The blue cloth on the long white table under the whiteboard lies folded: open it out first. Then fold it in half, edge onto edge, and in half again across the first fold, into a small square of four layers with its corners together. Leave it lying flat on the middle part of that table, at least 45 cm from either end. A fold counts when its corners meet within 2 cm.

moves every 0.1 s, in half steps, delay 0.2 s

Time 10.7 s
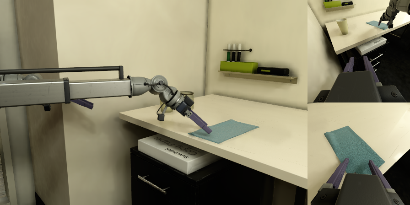C512 R552575480576565501502500400064e481533471 L437562518587546519522500402030e358533501

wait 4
R499496498
hold
hold
hold
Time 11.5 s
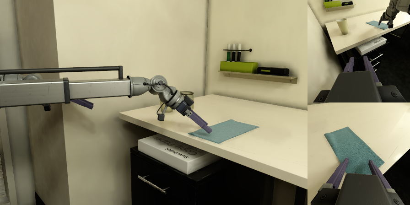C512 R552574480576565501502500400064e481533471 L437562518587546519522500402030e358533501

R503494495499492498466
R509490489501484496500
R511486482500476494500
R513486481500472494500
R516488478501468496500
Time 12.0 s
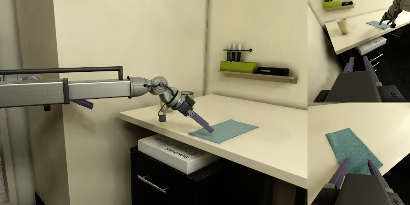C512 R554573478577563509512500401050e482533465 L437562518587546519522500402030e358533501

R517490475501466496500
R517494475501466497500
R517496475500466500500
R517500475500466500500
